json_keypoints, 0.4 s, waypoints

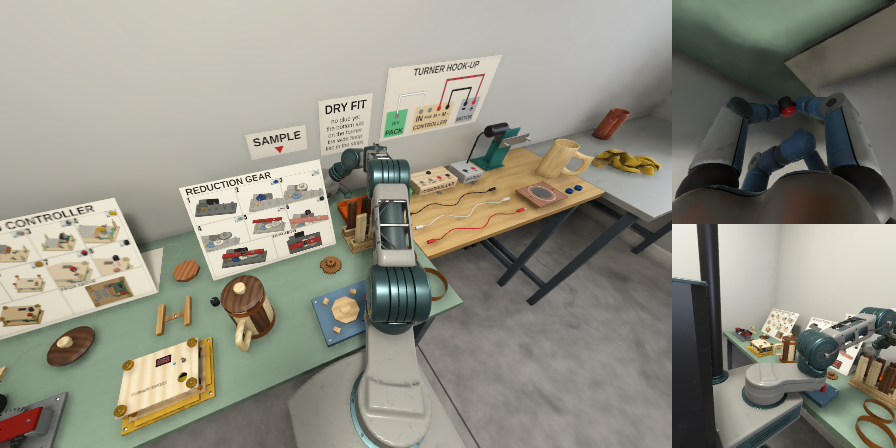R 773 -45 64, 36 58 -73, -28 82 51, 33, tips 0 -20 157, 34 0 161, 0 32 158, 24 0 98. Base. Camera 15 133 698, 65 -26 -71, -37 -93 0
{"arm": {"points": [730.3, -113.7, 152.0, 780.8, -66.5, 50.3, 766.1, -22.8, 77.4], "thumb": [0.0, -19.9, 156.6], "index": [33.9, 0.0, 160.6], "middle": [0.0, 32.5, 157.6], "ring": [23.5, 0.0, 98.5]}, "base": [0.0, 0.0, 0.000]}

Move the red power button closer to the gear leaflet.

{"arm": {"points": [680.3, -198.8, 260.0, 741.4, -166.9, 158.5, 740.6, -122.8, 184.9], "thumb": [0.0, -17.9, 155.7], "index": [26.9, 0.0, 158.7], "middle": [0.0, 32.3, 157.8], "ring": [23.6, 0.0, 98.1]}, "base": [0.2, 0.0, 0.000]}
